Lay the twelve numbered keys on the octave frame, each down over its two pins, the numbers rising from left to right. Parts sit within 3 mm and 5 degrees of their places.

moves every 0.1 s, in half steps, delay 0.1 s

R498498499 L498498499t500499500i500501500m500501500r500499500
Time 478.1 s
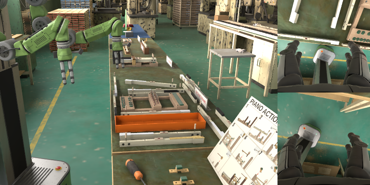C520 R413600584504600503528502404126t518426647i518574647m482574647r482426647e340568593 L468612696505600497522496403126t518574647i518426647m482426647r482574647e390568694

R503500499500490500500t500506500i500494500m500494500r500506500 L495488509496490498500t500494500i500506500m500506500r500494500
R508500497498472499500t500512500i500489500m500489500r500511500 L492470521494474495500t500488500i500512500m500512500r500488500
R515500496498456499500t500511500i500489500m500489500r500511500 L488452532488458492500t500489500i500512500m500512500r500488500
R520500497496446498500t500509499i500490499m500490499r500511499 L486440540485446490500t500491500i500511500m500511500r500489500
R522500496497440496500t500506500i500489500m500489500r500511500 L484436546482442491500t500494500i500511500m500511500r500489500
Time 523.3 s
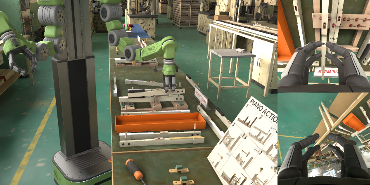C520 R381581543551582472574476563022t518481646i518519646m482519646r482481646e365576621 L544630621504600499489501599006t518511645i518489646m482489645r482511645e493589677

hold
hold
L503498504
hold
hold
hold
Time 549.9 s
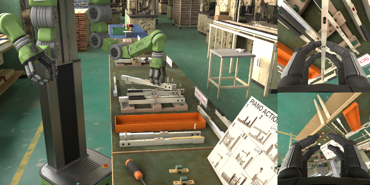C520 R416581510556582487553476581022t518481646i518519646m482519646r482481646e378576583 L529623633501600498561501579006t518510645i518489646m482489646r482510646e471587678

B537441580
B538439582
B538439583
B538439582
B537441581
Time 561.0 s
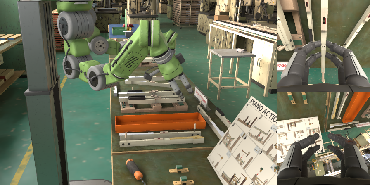C520 R540581479550582529483476596022t518481646i518519646m482519646r482481646e466576505 L552628687501600500494500600006t519510646i518489646m482489646r482510646e482580658

hold
hold
L494482468
L488470431
L483476397500498500500
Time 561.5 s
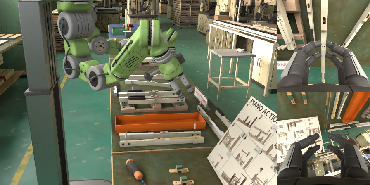C520 R540581479550582529483476596022t518481646i518519646m482519646r482481646e466576505 L552626685501600500494500600006t519510646i518489646m482489646r482510646e481579657

L479490377500498500500
L477496368500498500500
L478498366498498499500
L480500367498498499500e475512447
L479500368
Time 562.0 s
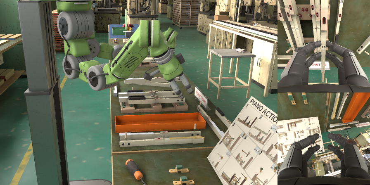C520 R540581479550582529483476596022t518481646i518519646m482519646r482481646e466576505 L547623654502600501492500600006t519510646i518489646m482489646r482510646e474584642

L477500372498498499500
L478502379
L483508404497498501500
L489516434
L494512468
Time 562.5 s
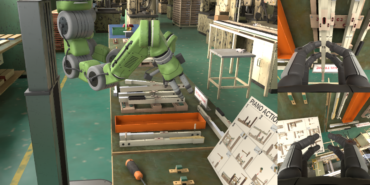C520 R540581479550582529483476596022t518481646i518519646m482519646r482481646e466576505 L543624622503600501491500600006t519510646i518489646m482489646r482510646e469587630

hold
L497498501
Le495488502
hold
hold
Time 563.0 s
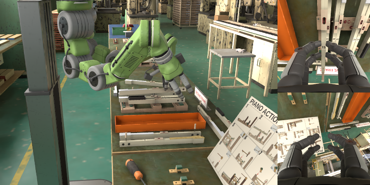C520 R540581479550582529483476596022t518481646i518519646m482519646r482481646e466576505 L542626617503600500490501600006t519510646i518489646m482489646r482510646e468588628

L498510504e499502502
L498522504e497508501
L497524501e496510500
L497520501
L497510501501500498500
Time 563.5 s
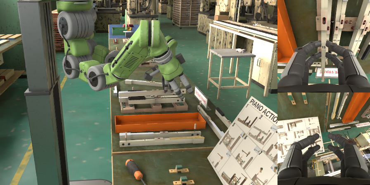C520 R540581479550582529483476596022t518481646i518519646m482519646r482481646e466576505 L542629617502600500490501600006t519510646i518489646m482489646r482510646e468589628

hold
hold
hold
hold
L498500504
L498504504
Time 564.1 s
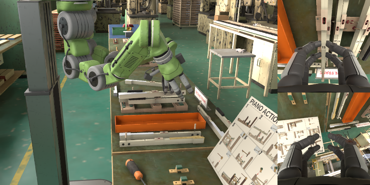C520 R540581479550582529483476596022t518481646i518519646m482519646r482481646e466576505 L542631617503600500490500600006t519510646i518489646m482489646r482510646e467590628

L496506503
L497508501
L497508501
L499508502
L499508502
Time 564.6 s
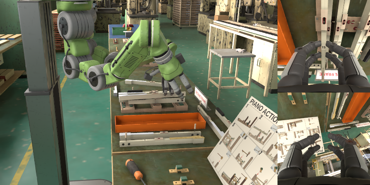C520 R540581479550582529483476596022t518481646i518519646m482519646r482481646e466576505 L542633617503600500490500600006t519510646i518489646m482489646r482510646e467592628

L497508501
L497508501
L496508503
L498508504
L497510501
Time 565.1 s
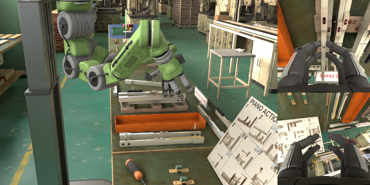C520 R540581479550582529483476596022t518481646i518519646m482519646r482481646e466576505 L542636617503600500490500600006t519510646i518489646m482489646r482510646e466593629

L497508501
L497508501
L498508504
L499508502
L497508501
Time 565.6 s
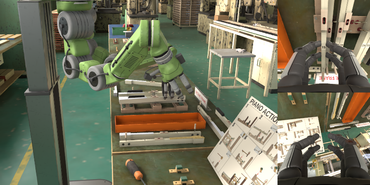C520 R540581479550582529483476596022t518481646i518519646m482519646r482481646e466576505 L542639617503600500490500600006t519510646i518489646m482489646r482510646e466594629

L497508501
hold
hold
hold
L499498502t500474485i500539474r500464476
hold
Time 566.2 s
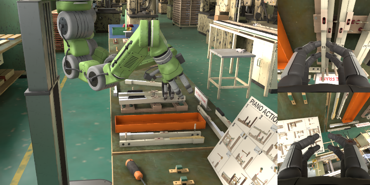C520 R540581479550582529483476596022t518481646i518519646m482519646r482481646e466576505 L542639617503600500490500600006t519510646i518488646m482489646r482510646e466594629

hold
hold
L497500501t500477488i500534479m500534480r500468481
Lt500490495i500516493m500515493r500485493
Lt500501500i500500501m500500501r500500501
Lt500501500i500499500m500499500r500501500
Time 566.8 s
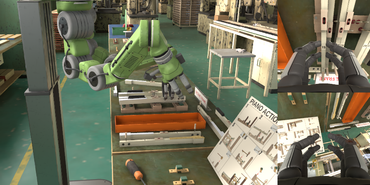C520 R540581479550582529483476596022t518481646i518519646m482519646r482481646e466576505 L542639617503600500490500600008t519511646i518488647m482488647r482511646e466594629

Lt500501500i500499500m500499500r500501500
Lt500502500i500499499m500499499r500501499
Lt500505500i500496499m500496499r500504499
Lt500507500i500495499m500495499r500506499
Lt500508501m500495500r500505500
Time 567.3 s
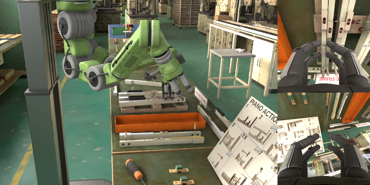C520 R540581479550582529483476596022t518481646i518519646m482519646r482481646e466576505 L542639617503600500490500600016t519515645i518483646m482483646r482516646e466594629

Lt500507501i500498500m500497500r500503501
Li500499501
Lt500501501
Lt500498500
Lr500501501
hold
L498496504r500502501
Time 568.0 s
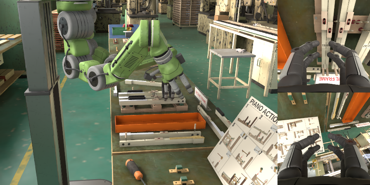C520 R540581479550582529483476596022t518481646i518519646m482519646r482481646e466576505 L542639617503600500490500600023t519520646i518481647m482481646r482518646e466594629

L497472505
L497442510r500501500
L497432541500504500500
L498440580499508502500
L499462609499512502500
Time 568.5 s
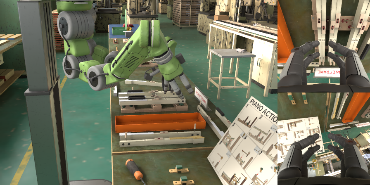C520 R540581479550582529483476596022t518481646i518519646m482519646r482481646e466576505 L542627626503600500493501600023t519520646i518481647m482481646r482520647e467588632

L500484623502514501500
L502498629502514501500
L500500628502512501500t500499501i500501500r500499500
L499498627502512501500t500498499i500505498m500503499r500495498
L499500627502514501500t500499500i500501500m500501501r500499500
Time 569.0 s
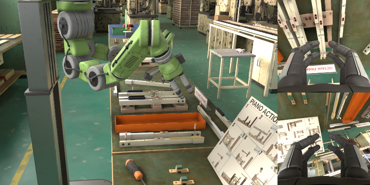C520 R540581479550582529483476596022t518481646i518519646m482519646r482481646e466576505 L543625659502600500506500600021t519519647i518482646m482481646r482518647e469584644

L500500628502514501500
L500498628502514501500
L500498628500514500500i500499500r500501500
L500498628501512498500
L500498628503512499500
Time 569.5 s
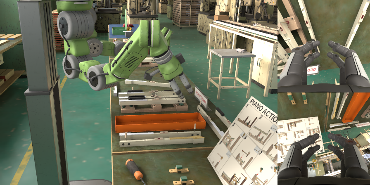C520 R540581479550582529483476596022t518481646i518519646m482519646r482481646e466576505 L543625690501600499517501598021t519518647i518482647m482481647r482518647e474580656

L499500625503514499500
L500520612503512499500
L500544597503510499500
L500558563
L501558525
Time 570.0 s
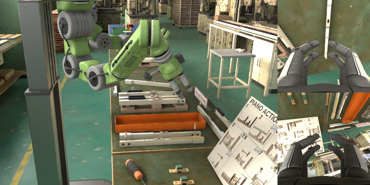C520 R540581479550582529483476596022t518481646i518519646m482519646r482481646e466576505 L543631719500600499528501596021t519518647i518482646m482481647r482519647e481573673

L499540502
hold
hold
hold
hold
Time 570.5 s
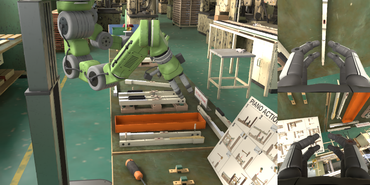C520 R540581479550582529483476596022t518481646i518519646m482519646r482481646e466576505 L543638721501600500528500596021t519518647i518482646m482481647r482519647e481575675

hold
hold
L499500497500502500500
hold
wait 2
L498512499
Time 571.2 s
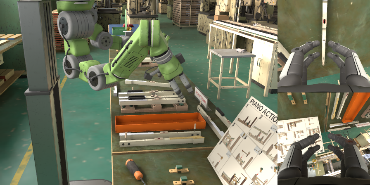C520 R540581479550582529483476596022t518481646i518519646m482519646r482481646e466576505 L543639720501600500529500596021t519518647i518482646m482481647r482519647e481575674

L498528499
L498542499
L497544501
L498540499
L498530499t500497500i500502500m500504500r500497500
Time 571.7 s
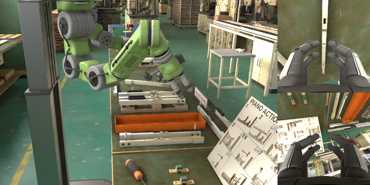C520 R540581479550582529483476596022t518481646i518519646m482519646r482481646e466576505 L543648720500600500529500596021t519518647i518482646m482481647r482519647e481577675

L498518499t500495500i500505500m500506500r500495500
L497508501t500495500r500495500
L497500501t500495500i500505500m500506499r500495500
L496500498t500495500i500505500m500506499r500495500
Lt499500500i500505500m500501500r500495500
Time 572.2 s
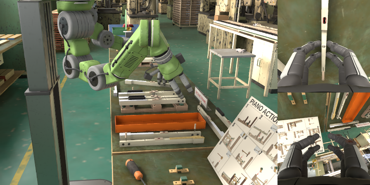C520 R540581479550582529483476596022t518481646i518519646m482519646r482481646e466576505 L544651721500600500529500596011t519513647i518487647m482487647r482513647e482577675

Lt500494497i500508496m500510496r500491496
Lt500483491i500523487m500525487r500476487
Lt500473485i500535477m500537476r500464477
L497492501t500472483i500537475m500539473r500463474
L498480499t500473484m500538474r500463475
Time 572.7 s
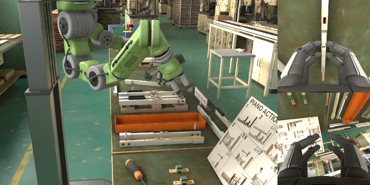C520 R540581479550582529483476596022t518481646i518519646m482519646r482481646e466576505 L544651721500600500529500596006t518511646i518489646m482489646r482511646e482578675

L498454499
L498430499t500474485r500464476
L498414499
L496410498
L498424499
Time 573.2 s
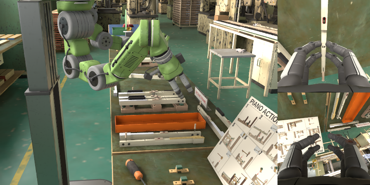C520 R540581479550582529483476596022t518481646i518519646m482519646r482481646e466576505 L544636720501600500529499596006t518510646i518489646m482489646r482511646e481575674

L498448499
Re503502499 L498472499e505474503
hold
hold
hold
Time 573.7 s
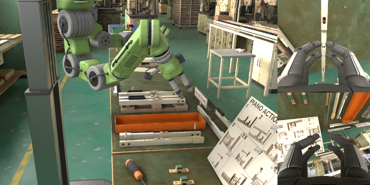C520 R540581479550582529483476596022t518481646i518519646m482519646r482481646e466576505 L544627720501600500529500596006t518510646i518489646m482489646r482511646e481570674

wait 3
L497496501
hold
hold
L496498498
hold
L496490485500498500500
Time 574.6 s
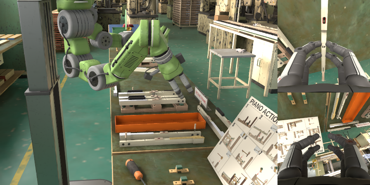C520 R540581479550582529483476596022t518481646i518519646m482519646r482481646e466576505 L543627721501600500529500596006t518510646i518489646m482489646r482511646e481570675

L497474458500494500500
L495472426500490500500
L493482398500486500500
L493494380500484500500
L493498376500484500500
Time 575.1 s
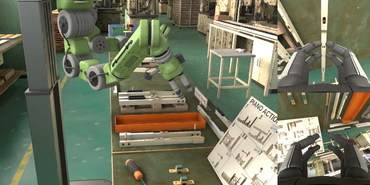C520 R540581479550582529483476596022t518481646i518519646m482519646r482481646e466576505 L543622700502600501519499598006t518510646i518489646m482489646r482511646e476576662

L492500377497484501500
L492500377497484501500
L494500378498484499500
L492500377498484499500
L492500377497484501500
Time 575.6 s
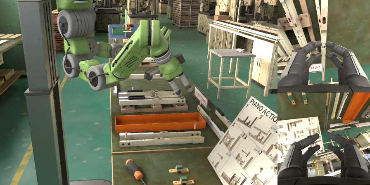C520 R540581479550582529483476596022t518481646i518519646m482519646r482481646e466576505 L541623668503600501504499600006t518510646i518489646m482489646r482511646e469583647

L492500379497484501500
L492502382498484499500
L494506387498486499500
L496518415497490501500
L496536460
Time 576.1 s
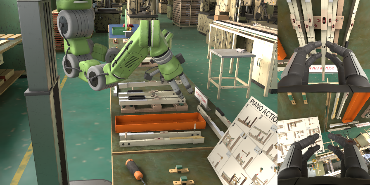C520 R540581479550582529483476596022t518481646i518519646m482519646r482481646e466576505 L540624640503600501492499600006t518510646i518489646m482489646r482511646e466587637

L497538492
L496520503
hold
hold
L497500501
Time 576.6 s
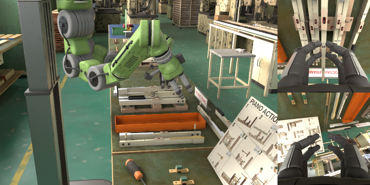C520 R540581479550582529483476596022t518481646i518519646m482519646r482481646e466576505 L540630637503600500491500600006t518510646i518489646m482489646r482511646e465591635

hold
hold
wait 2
L498498504
hold
L498500504
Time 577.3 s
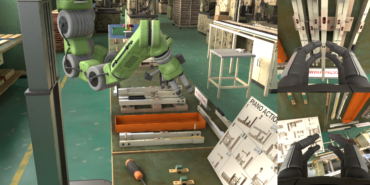C520 R540581479550582529483476596022t518481646i518519646m482519646r482481646e466576505 L540630637503600500491500600006t518510646i518489646m482489646r482511646e465591635

hold
hold
hold
L499502502
L499506502
L499508502
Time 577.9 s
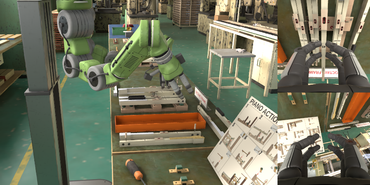C520 R540581479550582529483476596022t518481646i518519646m482519646r482481646e466576505 L540631637502600500491500600006t518510646i518489646m482489646r482511646e465591635

L497508501
L497508501
L497508501
L499508502
L499508502
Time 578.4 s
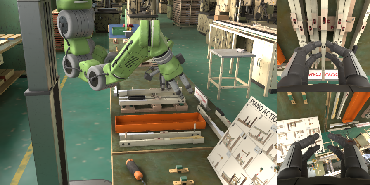C520 R540581479550582529483476596022t518481646i518519646m482519646r482481646e466576505 L540633637502600500491500600006t518510646i518489646m482489646r482511646e465592635

L496508503
L496508503
L497510501
L497510501
L497508501
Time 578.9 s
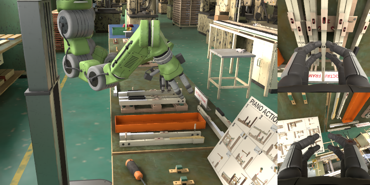C520 R540581479550582529483476596022t518481646i518519646m482519646r482481646e466576505 L540636637502600500491500600006t518510646i518489646m482489646r482511646e464594635

L497508501
L497508501
L497510501
L497510501
L497508501
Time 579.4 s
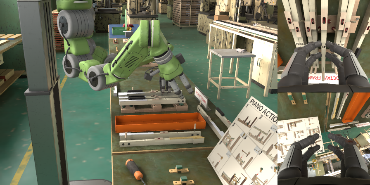C520 R540581479550582529483476596022t518481646i518519646m482519646r482481646e466576505 L540638637503600500491500600006t518510646i518489646m482489646r482511646e464595635

hold
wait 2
Lt500486493i500521490m500521490r500480490
Lt500499500i500501500m500501500r500499500
Lt500501500i500499500m500499500r500501500
L498500504t500501500i500499500m500499500r500501500
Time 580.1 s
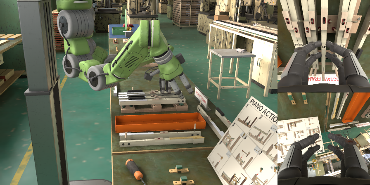C520 R540581479550582529483476596022t518481646i518519646m482519646r482481646e466576505 L540640637503600500491500600008t518511646i518488646m482488646r482512646e464596635

Lt500501499i500499499m500499499r500501499
Lt500502499i500498499m500498499r500502499
Lt500505500i500495500m500495500r500505500
L497498501
hold
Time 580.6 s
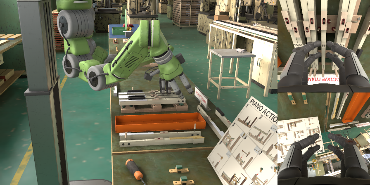C520 R540581479550582529483476596022t518481646i518519646m482519646r482481646e466576505 L540640637502600500491500600015t518515646i518485646m482485646r482515646e464596635

Lt500502501
hold
Lm500499500
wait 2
L496464504500498500500
L491430513500494500500
L471426544500484500500
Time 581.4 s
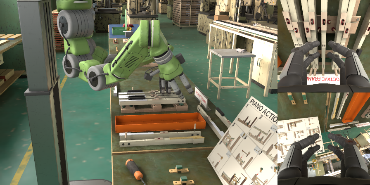C520 R540581479550582529483476596022t518481646i518519646m482519646r482481646e466576505 L540637638502600500490500600022t518519647i518482646m482481646r482518646e464595635

L450442576500474500500
L444468602500464500500
L447488614499458502500
L452498621499456502500
L456500623499456502500
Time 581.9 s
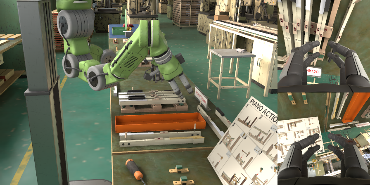C520 R540581479550582529483476596022t518481646i518519646m482519646r482481646e466576505 L529625658503600500465501594022t518519647i518481646m482481646r482518646e457590641

L449500622499454502500
L442500619501454503500
L433500614502454501500
L425498608502454501500
L419500602501454503500
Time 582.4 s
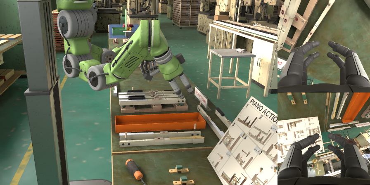C520 R540581479550582529483476596022t518481646i518519646m482519646r482481646e466576505 L515625689502600500430501572022t518519647i518481646m482481646r482518646e453590651

L415500598501454503500
L407500592502454501500
L400500586502454501500
L396500577501454503500
L392498571501454503500
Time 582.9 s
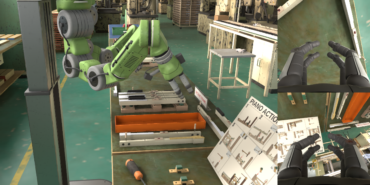C520 R540581479550582529483476596022t518481646i518519646m482519646r482481646e466576505 L492625715501600500407501537022t518519647i518481646m482481646r482518646e446591658

L387498564502456501500
L387504559500456500500
L401524558499462502500
L425548556501470503500
L457560536501482503500
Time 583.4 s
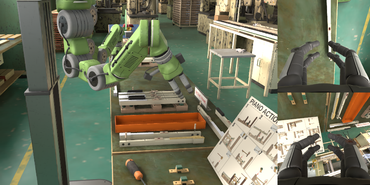C520 R540581479550582529483476596022t518481646i518519646m482519646r482481646e466576505 L464627732501600500400501497022t518519647i518481646m482481646r482518646e438592665

L483558516502492501500
L498534504
L501510498
hold
hold
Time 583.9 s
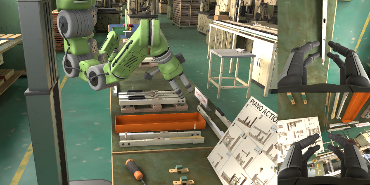C520 R540581480550582529483476596022t518481646i518519646m482519646r482481646e466576505 L458638737500600500401500489022t518519647i518481646m482481646r482518646e437599667

L498500499
hold
L498500499
L499500497
hold
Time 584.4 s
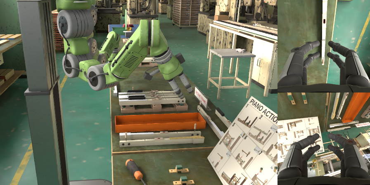C520 R540581479550582529483476596022t518481646i518519646m482519646r482481646e466576505 L458638737500600500401500489022t518519647i518481646m482481646r482518646e437599666

hold
hold
L497514501e500516504
L499530502e500522500
L499542502
